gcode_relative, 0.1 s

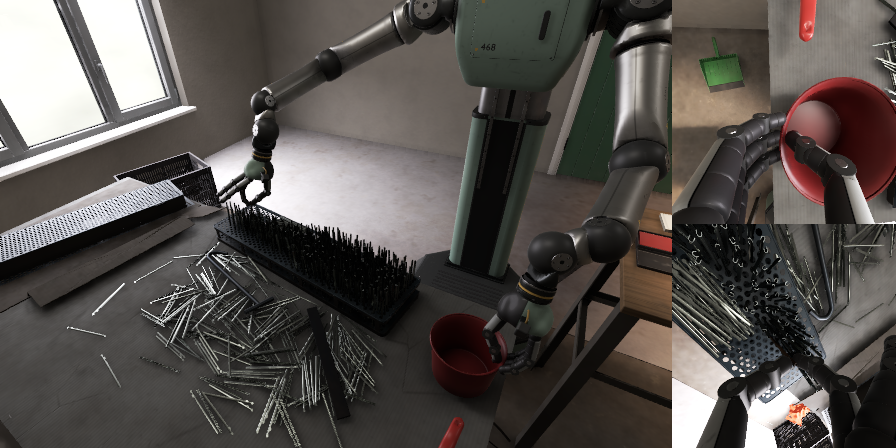R 516 -620 154, 29 -18 -94, 80 -50 34, 0, tips 0 0 140, 23 103 128, 0 17 147, -23 103 128. L 677 183 107, 33 -9 -94, -10 -99 6, 1, tips 0 10 144, 23 -7 146, 0 -8 147, -23 -5 145. Camera 1193 160 740, -68 -46 -57, -53 84 -5

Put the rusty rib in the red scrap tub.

T1 G91 G1 X0.4 Y-0.5 Z9.8 A0.0 B0.0 C0.0 S0.2
T2 G91 G1 X0.0 Y0.0 Z0.0 A0.0 B0.0 C0.0 S0.0
